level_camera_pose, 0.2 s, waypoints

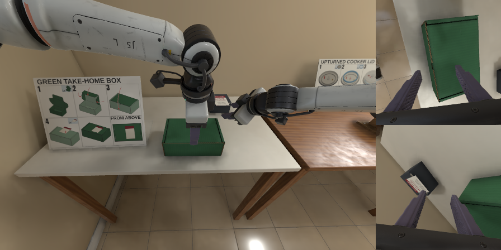R 186 314 471, -17 63 76, -67 50 -56, 55. L 19 288 314, 0 96 29, -1 -29 96, 75. Base. Head 3 40. Camera 442, 0 64 76, 100 0 0
R547578368483563576433550444055 L505572328500596529499471596075 B500500500 E500500

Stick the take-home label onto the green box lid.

R547579378489560579456569442059 L505572329 E499500
